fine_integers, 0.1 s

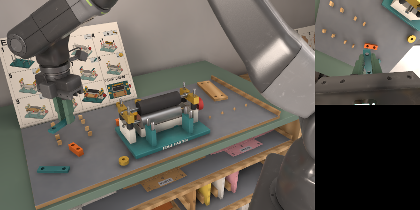R 657 46 942, 1 0 -100, -100 -3 -1, 17. Base. Camera 122 483 1319, 44 -76 -48, -87 -49 -4
65714,4559,94187,-22480,21867,-98,1702,0,0,0

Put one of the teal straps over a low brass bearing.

62813,972,97241,-25434,18432,-15,21,0,2,0
